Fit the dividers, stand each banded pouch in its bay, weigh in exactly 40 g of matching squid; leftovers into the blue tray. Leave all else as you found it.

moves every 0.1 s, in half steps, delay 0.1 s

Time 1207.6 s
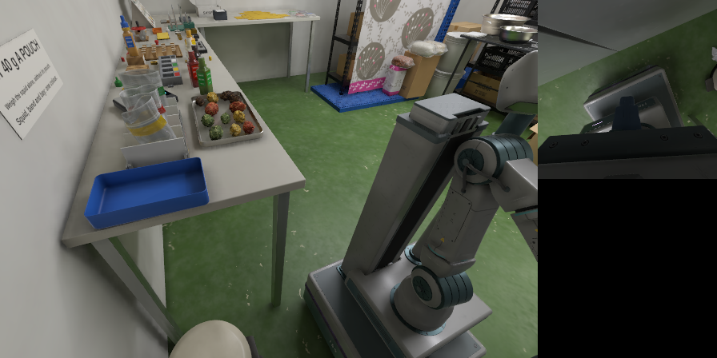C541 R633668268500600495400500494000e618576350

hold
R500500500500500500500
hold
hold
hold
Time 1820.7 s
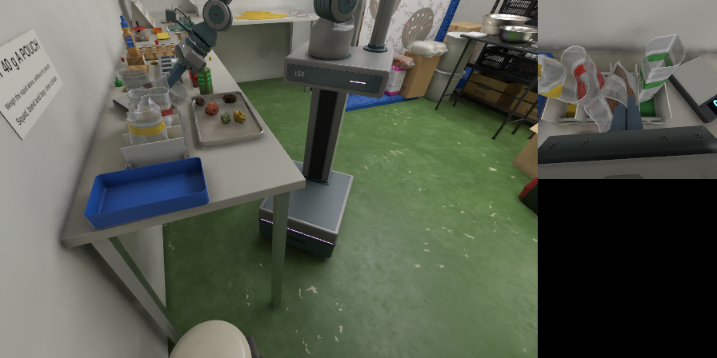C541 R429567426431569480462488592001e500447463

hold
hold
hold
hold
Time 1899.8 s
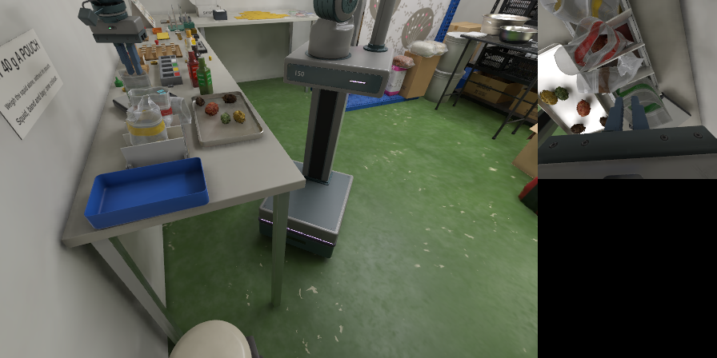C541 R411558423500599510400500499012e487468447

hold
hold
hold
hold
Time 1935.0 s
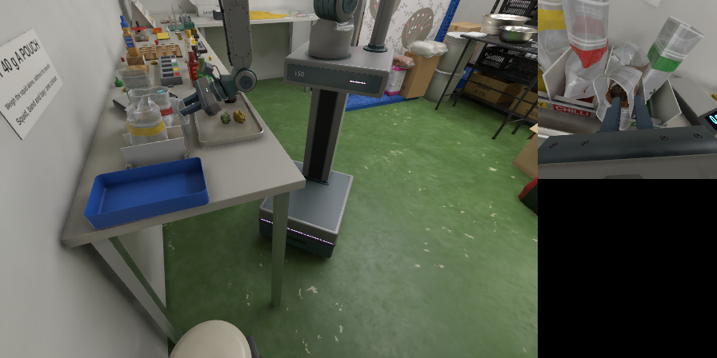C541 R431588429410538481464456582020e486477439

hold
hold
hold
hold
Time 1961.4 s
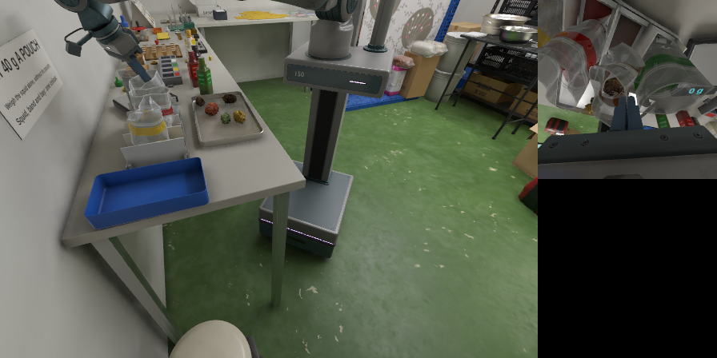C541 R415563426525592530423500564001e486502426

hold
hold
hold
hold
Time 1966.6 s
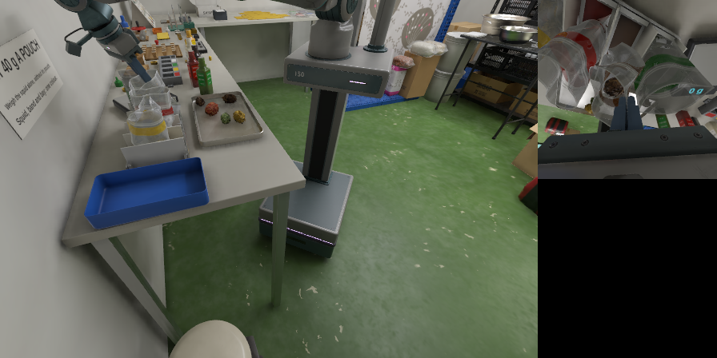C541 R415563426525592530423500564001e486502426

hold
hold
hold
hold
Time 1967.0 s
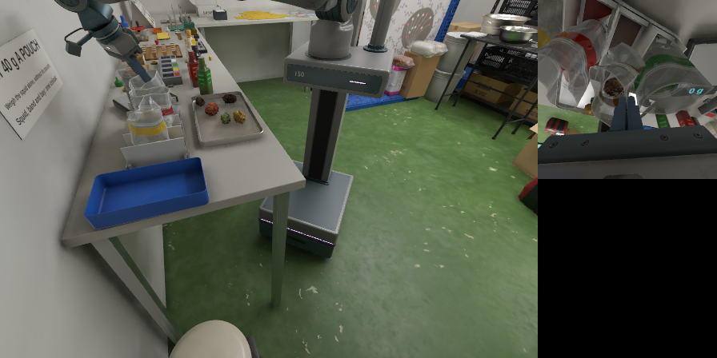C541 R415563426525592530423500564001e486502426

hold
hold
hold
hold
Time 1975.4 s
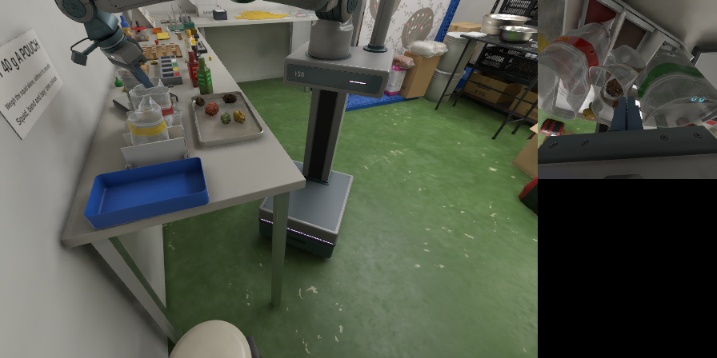C541 R416568425524593530421500561001e488503424

hold
hold
hold
hold
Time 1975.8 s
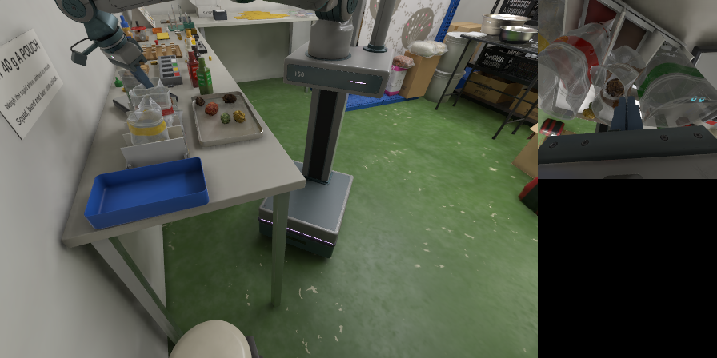C541 R416568425524593530421500561001e488503424

hold
hold
hold
hold
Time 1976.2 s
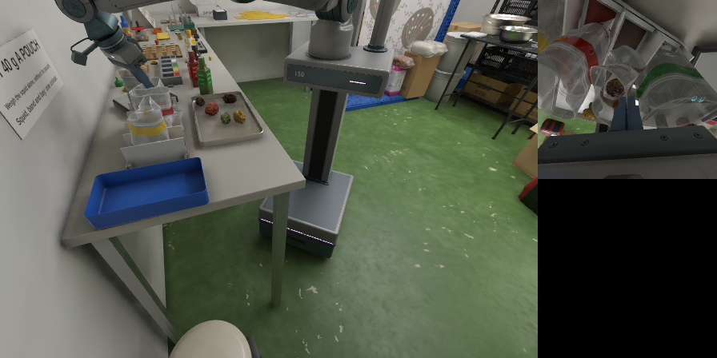C541 R416568425524593530421500561001e488503424

hold
hold
hold
hold
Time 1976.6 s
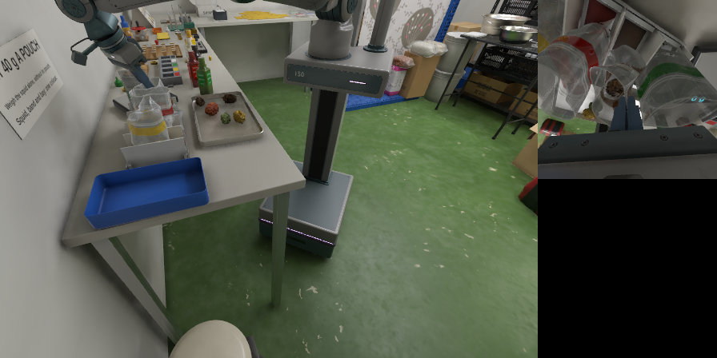C541 R416568425524593530421500561001e488503424

hold
hold
hold
hold
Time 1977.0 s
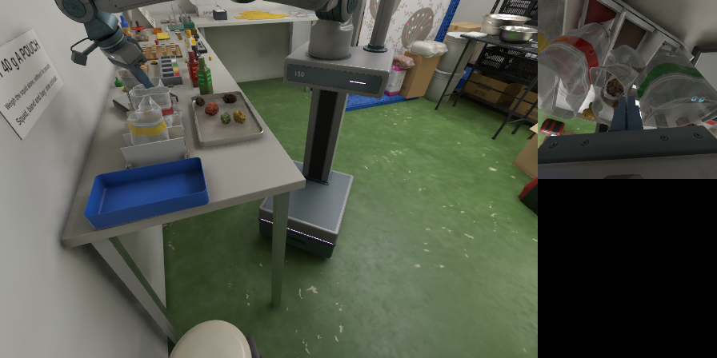C541 R416568425524593530421500561001e488503424

hold
hold
hold
hold
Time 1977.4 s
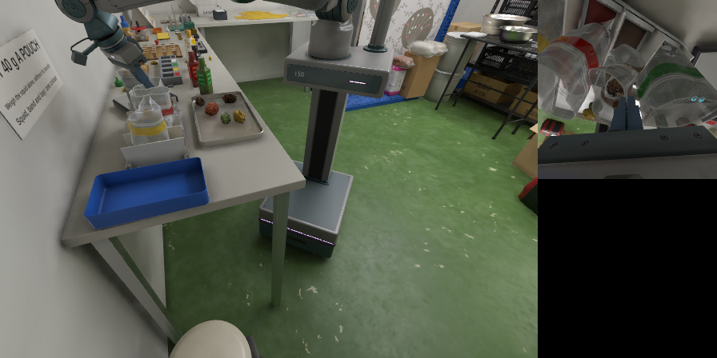C541 R416568425524593530421500561001e488503424

hold
hold
hold
hold
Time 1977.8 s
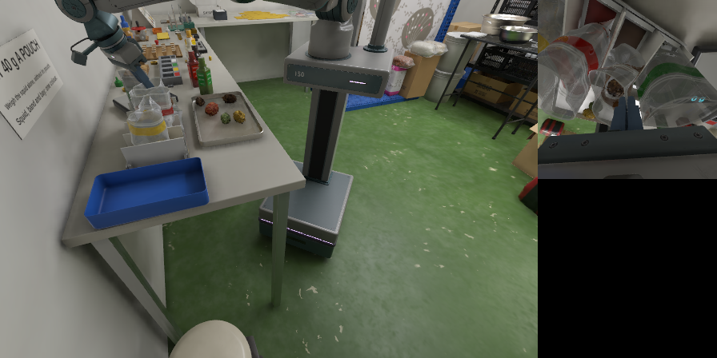C541 R416568425524593530421500561001e488503424

hold
hold
hold
hold
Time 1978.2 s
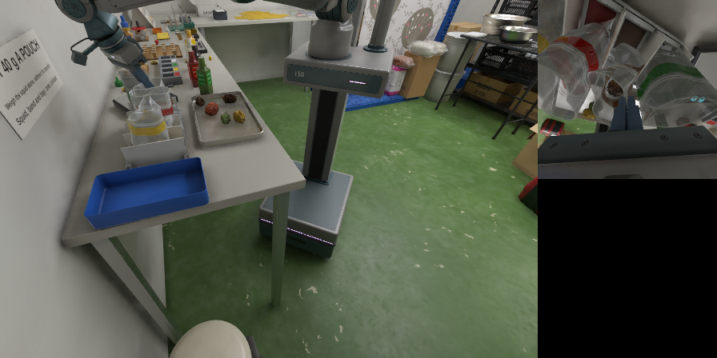C541 R416568425524593530421500561001e488503424

hold
hold
hold
hold
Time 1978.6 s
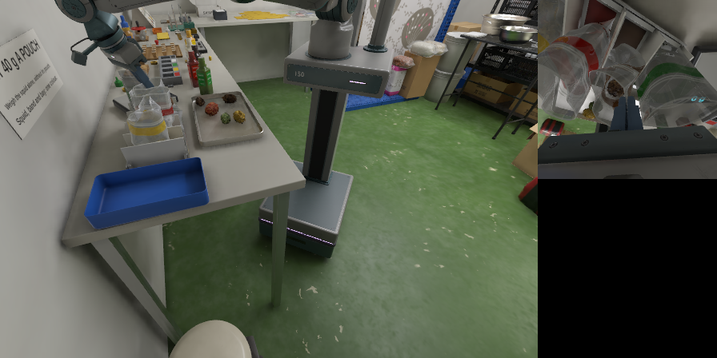C541 R416568425524593530421500561001e488503424

hold
hold
hold
hold
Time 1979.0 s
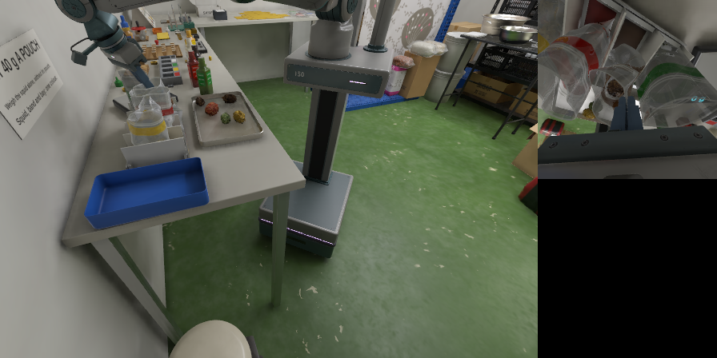C541 R416568425524593530421500561001e488503424

hold
hold
hold
hold
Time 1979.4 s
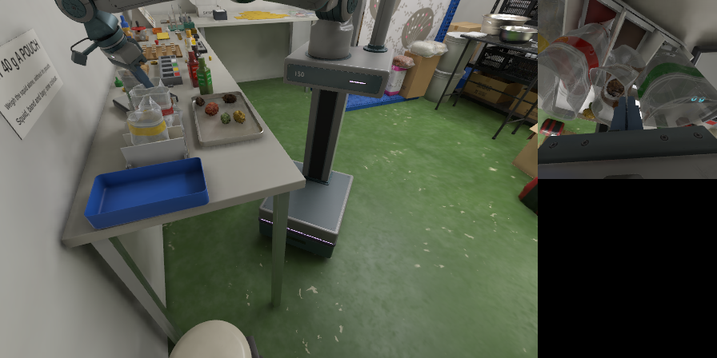C541 R416568425524593530421500561001e488503424

hold
hold
hold
hold
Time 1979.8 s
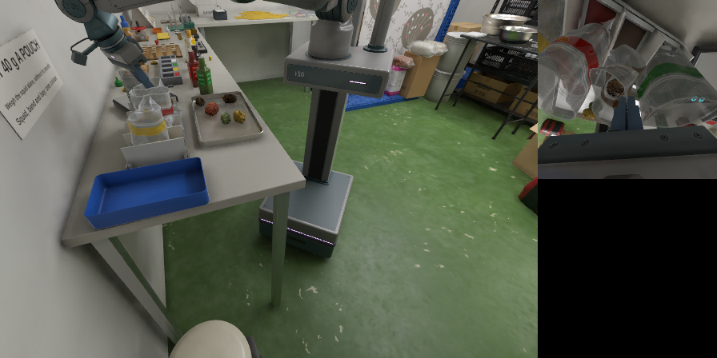C541 R416568425524593530421500561001e488503424

R488494497501506502500
R479490492501514502500
R477498493500512500500
R485510496
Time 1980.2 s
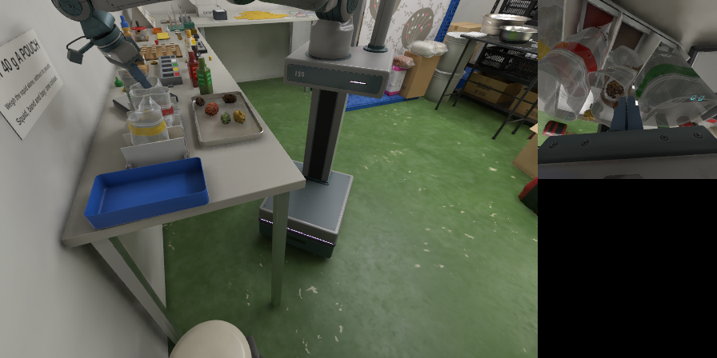C541 R414567424524593529424500565001e485504427

R494520496
R498522496
R499516498
R500506500
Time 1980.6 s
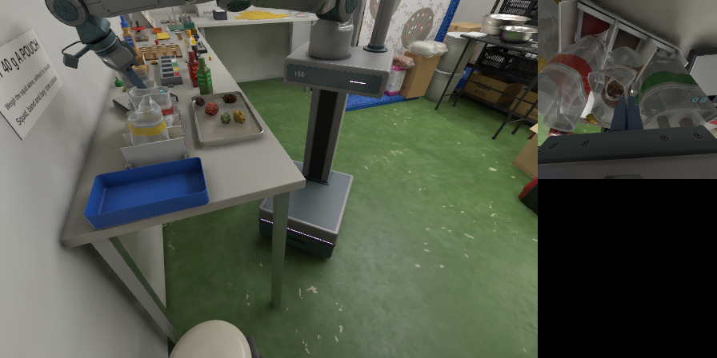C541 R412571423525592528425500566001e481508430

hold
hold
hold
hold
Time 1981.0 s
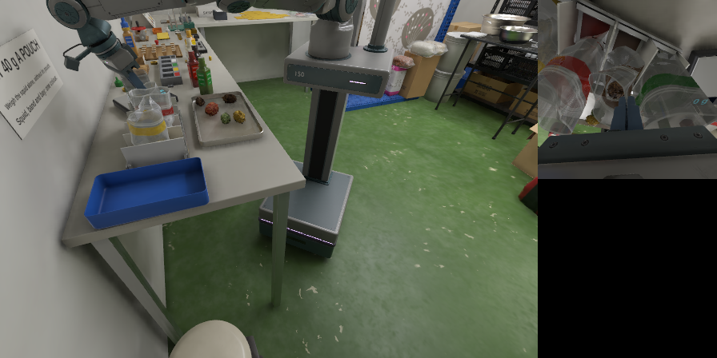C541 R412571423525593528425500566001e481509430

hold
hold
hold
hold
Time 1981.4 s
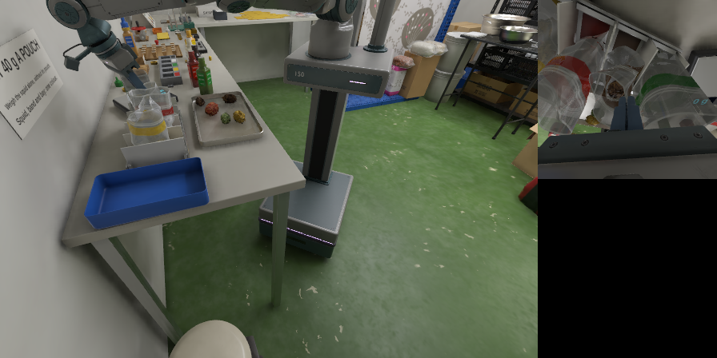C541 R412571423525593528425500566001e481509430

hold
hold
hold
hold
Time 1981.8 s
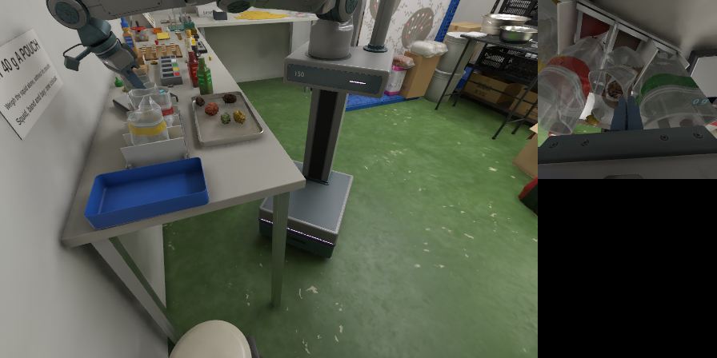C541 R412571423525593528425500566001e481509430

hold
hold
hold
hold
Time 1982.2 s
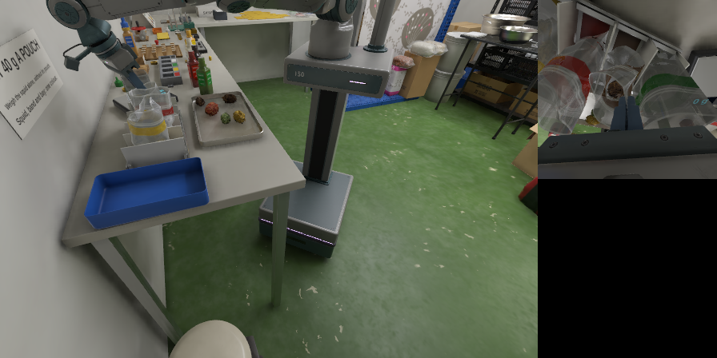C541 R412571423525593528425500566001e481509430

hold
hold
hold
hold
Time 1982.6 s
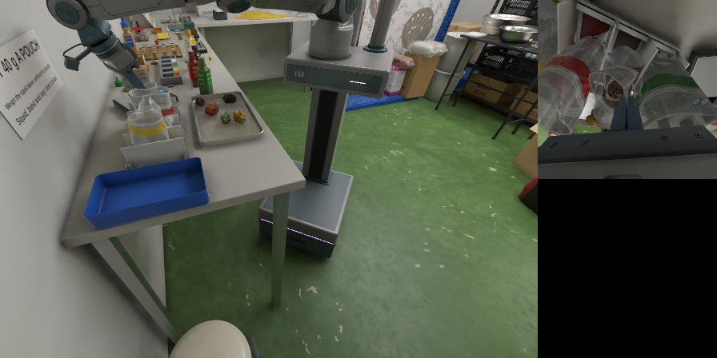C541 R412571423525593528425500566001e481509430

hold
hold
hold
hold
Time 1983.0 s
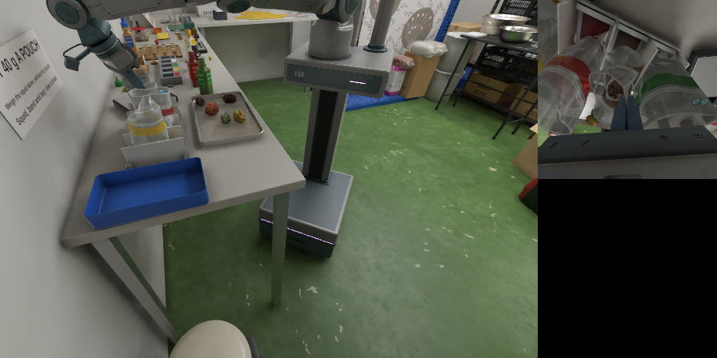C541 R412571423525593528425500566001e481509430

hold
hold
hold
hold
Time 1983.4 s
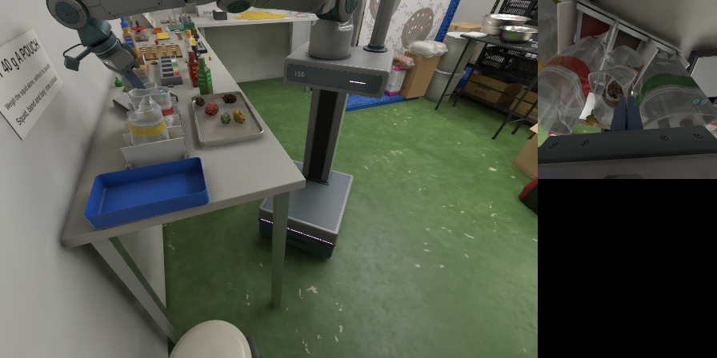C541 R412571423525593528425500566001e481509430

hold
hold
hold
hold
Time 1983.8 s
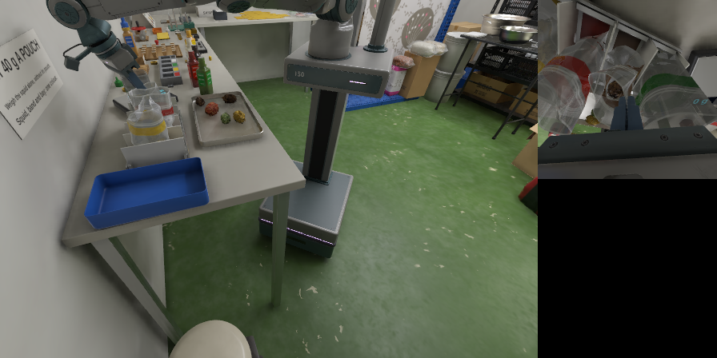C541 R412571423525593528425500566001e481509430

hold
hold
hold
hold
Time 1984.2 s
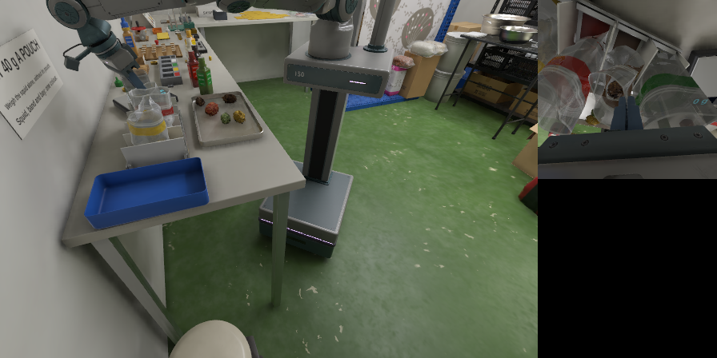C541 R412571423525593528425500566001e481509430

hold
hold
hold
hold
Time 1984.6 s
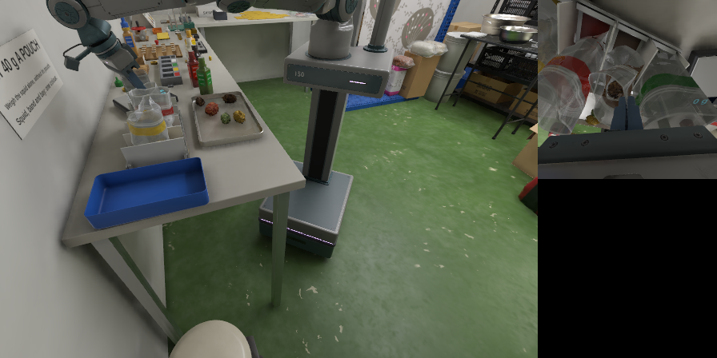C541 R412571423525593528425500566001e481509430

hold
hold
hold
hold
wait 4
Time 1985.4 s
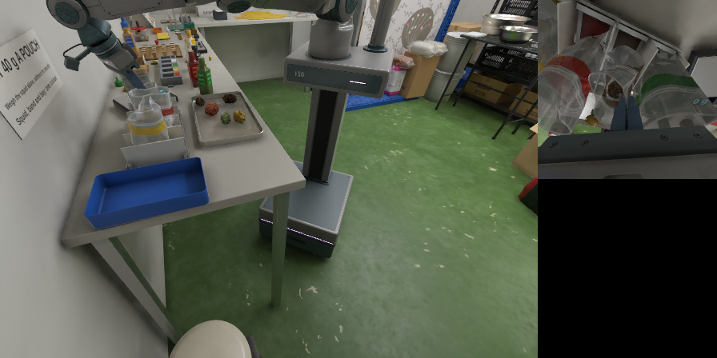C541 R412571423525593528425500566001e481509430

hold
hold
hold
hold
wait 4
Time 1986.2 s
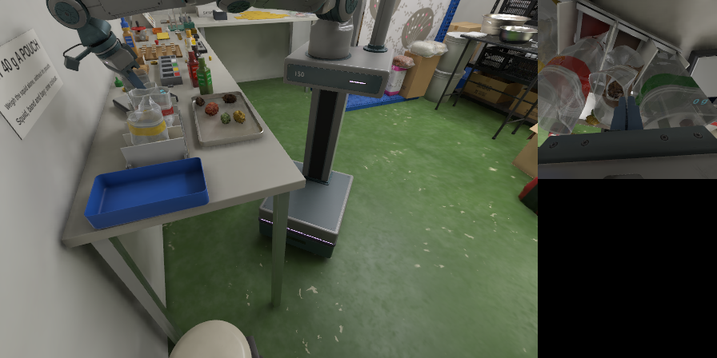C541 R412571423525593528425500566001e481509430

hold
hold
hold
hold
hold
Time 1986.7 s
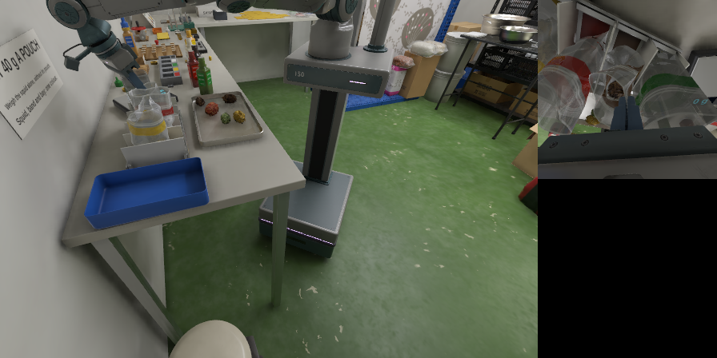C541 R412571423525593528425500566001e481509430

hold
hold
hold
hold
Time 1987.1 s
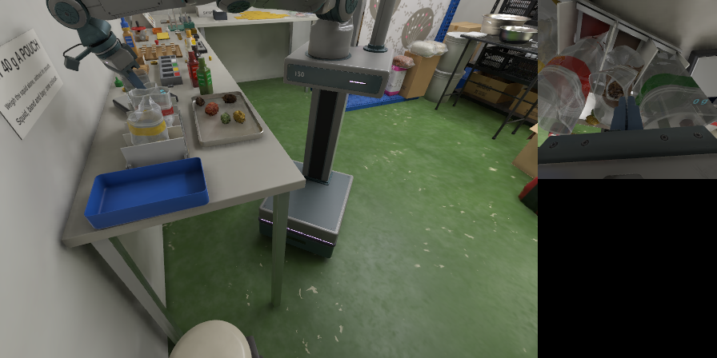C541 R412571423525593528425500566001e481509430

hold
hold
hold
hold
hold
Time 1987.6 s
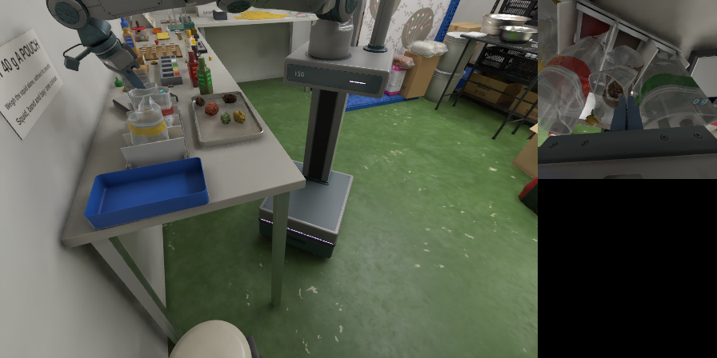C541 R412571423525593528425500566001e481509430

hold
hold
hold
hold
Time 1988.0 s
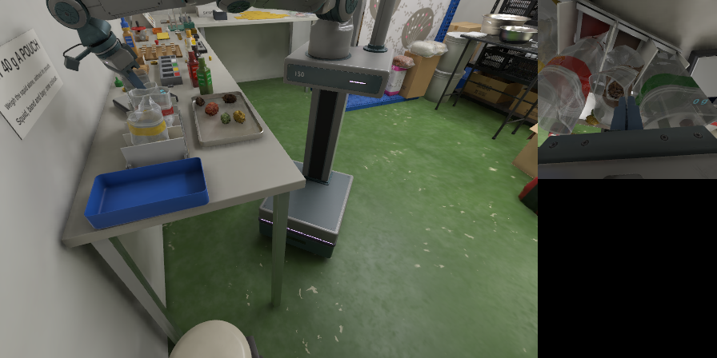C541 R412571423525593528425500566001e481509430

hold
hold
hold
hold
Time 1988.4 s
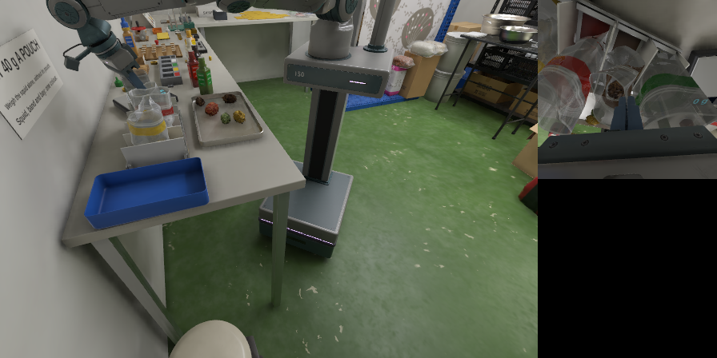C541 R412571423525593528425500566001e481509430

hold
hold
hold
hold
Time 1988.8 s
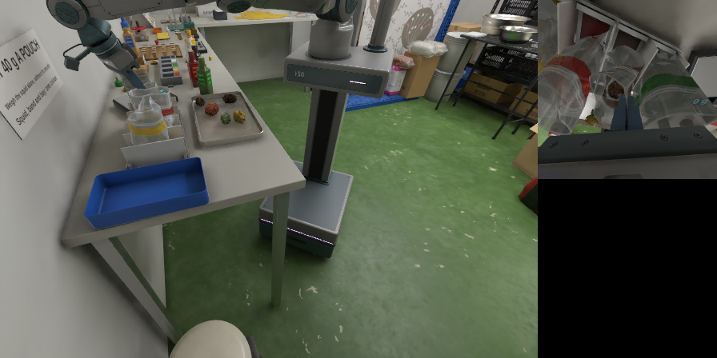C541 R412571423525593528425500566001e481509430

hold
hold
hold
hold
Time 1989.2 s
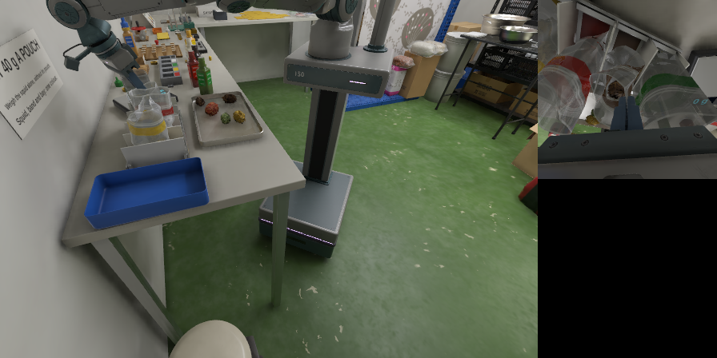C541 R412571423525593528425500566001e481509430

hold
hold
hold
hold
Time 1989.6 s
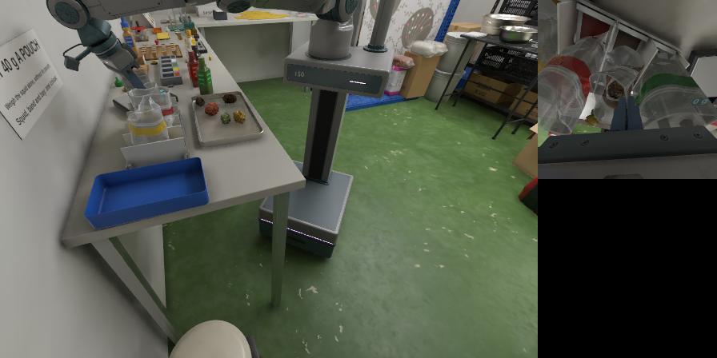C541 R412571423525593528425500566001e481509430

hold
hold
R500506500
R500512500
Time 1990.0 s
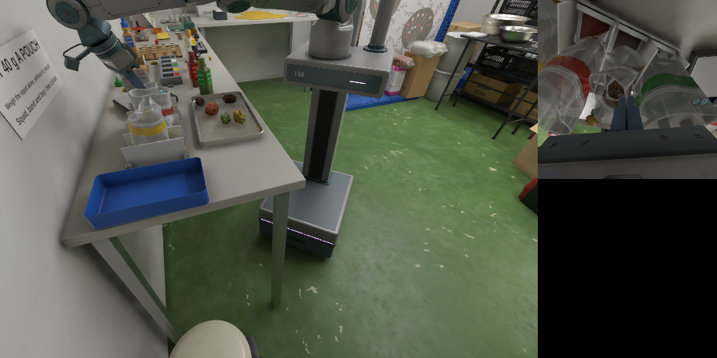C541 R412571423525593528425500566001e481509430

R501516497
R501514497
R499510498
R500504500
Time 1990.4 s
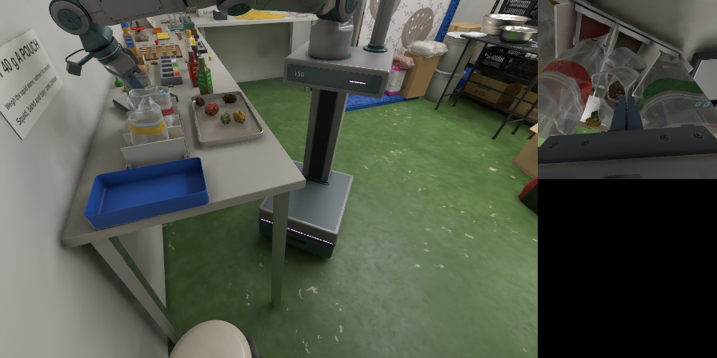C541 R412574423525593528425500566001e481510430

hold
hold
hold
hold
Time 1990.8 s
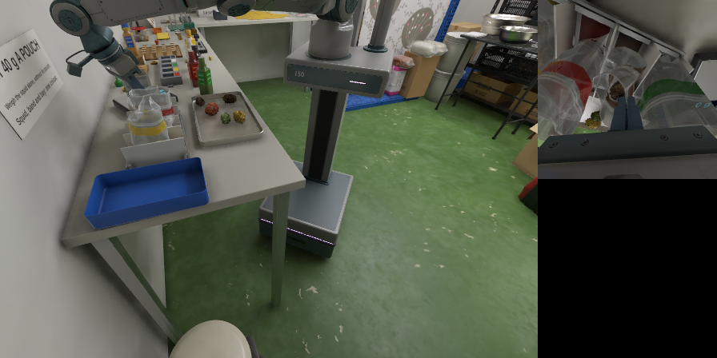C541 R412575423525593528425500566001e481510430

hold
hold
hold
hold
